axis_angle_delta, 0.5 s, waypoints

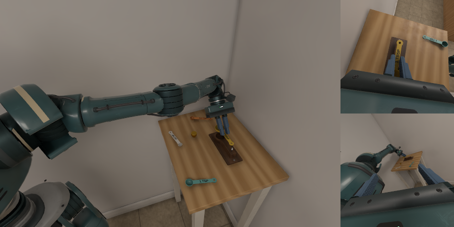R 288 -95 365, -1 99 -12, 94 -3 -33, 110. L 317 700 78, 53 -37 -76, -56 -83 1, 13. Base. Camera 505 186 631, -53 55 -64, 77 64 -8

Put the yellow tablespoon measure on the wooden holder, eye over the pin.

right position: 0.0 0.0 0.0
left position: 1.1 -0.9 -1.0; rotation: -0.61 0.31 -0.73 0.6; gripper: 0.7
base: 0.0 0.0 0.0
